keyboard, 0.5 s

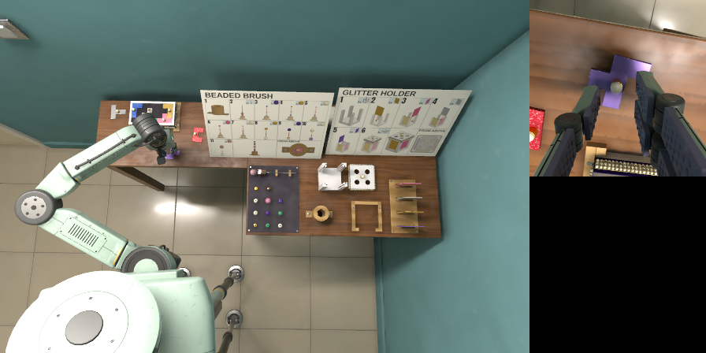R -335 1246 325, 0 100 0, -99 0 -14, 30. Base. Camera 1296, 1 98 18, 100 -1 0

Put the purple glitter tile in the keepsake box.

> d1 f16
